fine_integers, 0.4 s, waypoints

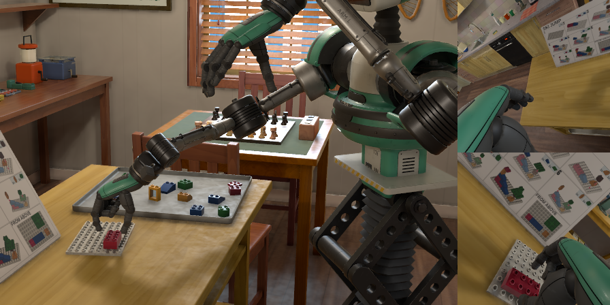R 650 -84 52, 8 -3 -100, 95 -31 8, 27, tips 15 18 124, 15 76 126, 7 44 74, -10 40 66, -21 39 60. L 460 290 440, 0 0 -100, -100 0 0, 96, tips 15 12 123, 21 -106 124, 4 -106 125, -13 -107 122, -28 -104 102. Base. Camera 806 1404 637, -27 -93 -26, -96 28 2
65022,-8359,5225,24860,18031,692,2706,1504,1771,12434,1485,7593,12561,652,4361,7375,-993,4031,6579,-2132,3911,5955,45976,29043,44028,22199,-22174,-15,9600,1509,1203,12307,2108,-10567,12423,400,-10620,12530,-1251,-10690,12154,-2812,-10440,10220,0,0,0

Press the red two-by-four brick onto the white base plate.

64823,-8200,5331,24725,18001,907,2867,1513,1633,12420,1471,7634,12608,650,4363,7420,-996,4034,6584,-2058,3892,5952,45977,29056,44034,22202,-22175,-14,9600,1509,1203,12307,2108,-10567,12423,400,-10620,12530,-1251,-10690,12154,-2812,-10440,10220,4,10,4
